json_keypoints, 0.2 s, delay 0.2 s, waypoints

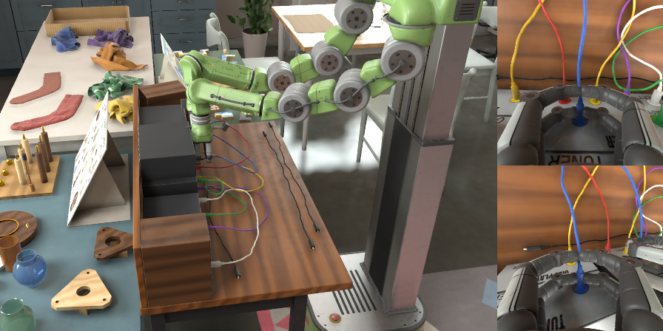R 607 -200 111, -1 30 -95, 0 95 30, 0, tips 19 -8 129, 18 5 130, -18 10 129, -18 -11 129. L 608 -70 86, 1 0 -100, -1 100 0, 0, tips 19 7 128, 18 -4 128, -18 -10 130, -18 11 130. Base. Camera 734 1472 1022, -15 -84 -53, -98 18 1
{"right": {"points": [607.3, -236.2, 225.2, 606.7, -210.0, 107.7, 606.7, -190.9, 113.6], "thumb": [18.8, -7.6, 129.2], "index": [18.4, 5.5, 129.8], "middle": [-18.4, 10.4, 129.2], "ring": [-18.4, -10.9, 129.5]}, "left": {"points": [606.7, -70.0, 206.0, 607.7, -59.8, 86.0, 608.0, -79.8, 85.9], "thumb": [18.6, 6.8, 128.4], "index": [18.4, -4.0, 128.3], "middle": [-18.4, -10.2, 130.1], "ring": [-18.4, 11.0, 130.3]}, "base": [0.0, 0.0, 0.000]}

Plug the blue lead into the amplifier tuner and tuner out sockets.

{"right": {"points": [606.8, -235.8, 223.9, 606.9, -219.8, 103.3, 606.7, -181.4, 115.1], "thumb": [18.7, -18.7, 130.8], "index": [18.4, 19.3, 130.3], "middle": [-18.4, 19.0, 130.6], "ring": [-18.4, -18.5, 130.4]}, "left": {"points": [606.5, -70.1, 206.3, 608.8, -49.9, 86.4, 609.3, -90.2, 86.3], "thumb": [18.6, 19.0, 130.9], "index": [18.4, -19.2, 130.7], "middle": [-18.4, -18.8, 130.4], "ring": [-18.4, 18.6, 130.7]}, "base": [-0.4, 0.0, 0.000]}
